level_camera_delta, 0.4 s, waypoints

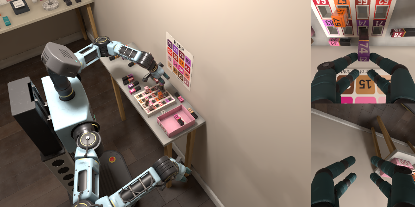R 60 1042 471, 28 88 37, -80 0 60, 27, tips 19 -22 131, 19 21 131, -19 21 131, -19 -21 131. L 5 1094 1058, 42 87 26, -53 -1 85, 18, tips 19 18 131, 19 -16 131, -19 -15 131, -19 17 131. Base. Camera 1228, -3 78 62, 100 4 0

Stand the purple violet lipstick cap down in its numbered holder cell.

R500500500500500500501t500500500i500500500m500500500r500500500 L509507504500498500498t500500500i500502499m500500500r500500500 B500500500
